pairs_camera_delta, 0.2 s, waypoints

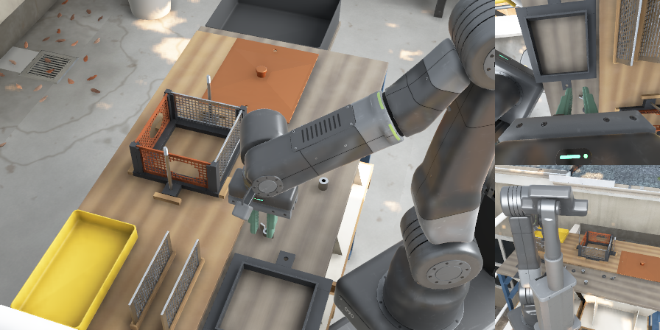R 27 114 1148, 0 69 73, -95 -23 22, 20. Camera 1894, -1 -68 -73

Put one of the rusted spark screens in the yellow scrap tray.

position x=-32 y=-39 z=+26 rotation rx=+0.5 ry=-0.1 rz=+0.1
